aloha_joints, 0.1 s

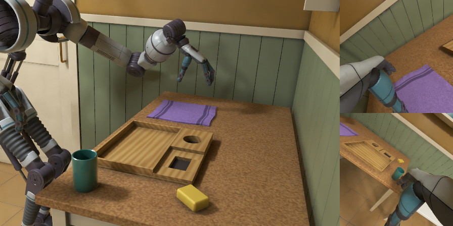R joints -30 53 76 126 82 -74 0, 386 -627 1015, 0 0 -100, 100 0 0, 119, tips 21 -14 152, 30 130 154, 6 130 155. L joints 80 29 -37 104 32 -98 40, 810 136 1005, 0 0 -100, -100 0 0, 119, tips 22 14 152, 30 -130 154, 6 -130 154. Torso joints 432. Base. Camera 1029 -1344 1362, -20 92 -33, 97 23 6
[1.392, 0.503, -0.647, 1.817, 0.563, -1.705, 0.689, 1.00, 0.022, 0.014, 0.152, 0.030, -0.130, 0.154, 0.006, -0.130, 0.154, -0.528, 0.919, 1.325, 2.207, 1.423, -1.287, -0.001, 1.00, 0.021, -0.014, 0.152, 0.030, 0.130, 0.154, 0.006, 0.130, 0.155, 0.432, 0.000, 0.000, 0.000]

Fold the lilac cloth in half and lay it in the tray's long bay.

[1.393, 0.502, -0.649, 1.814, 0.561, -1.705, 0.689, 1.00, 0.022, 0.014, 0.152, 0.030, -0.130, 0.154, 0.006, -0.130, 0.154, -0.528, 0.920, 1.323, 2.206, 1.423, -1.286, -0.001, 1.00, 0.021, -0.014, 0.152, 0.030, 0.130, 0.154, 0.006, 0.130, 0.155, 0.432, -0.014, -0.033, 0.088]
